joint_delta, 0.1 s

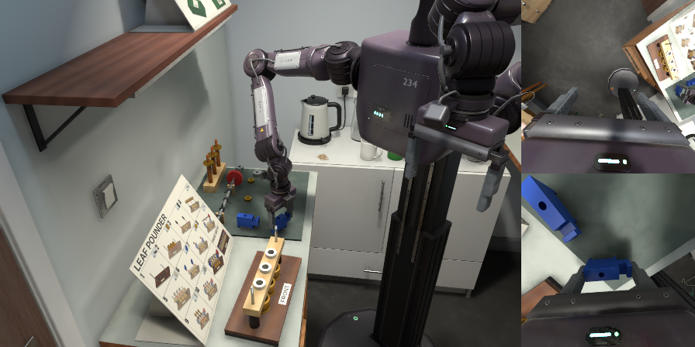R joints 65 75 -122 117 -39 -28 24, 245 -315 53, 0 0 -100, -99 -11 0, 78. L joints -12 146 29 101 -83 55 126, 432 298 575, 0 0 -100, 0 -100 0, 110. Torso joints 944. Base. Camera 975 542 930, -52 -68 -52, -78 62 -4

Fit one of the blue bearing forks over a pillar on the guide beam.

R532512525529434508514494 B500500500
